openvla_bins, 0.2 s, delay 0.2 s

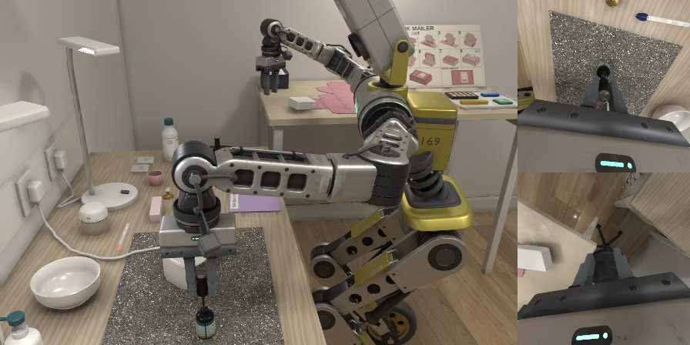R 42 -289 1582, 0 91 41, -62 32 -71, 35. L -90 182 714, 0 91 41, -100 3 -7, 18. Base. Camera 1314, 0 -91 -42

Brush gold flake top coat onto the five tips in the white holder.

128 128 128 128 128 128 81 128 138 133 128 128 128 0 128 128 128
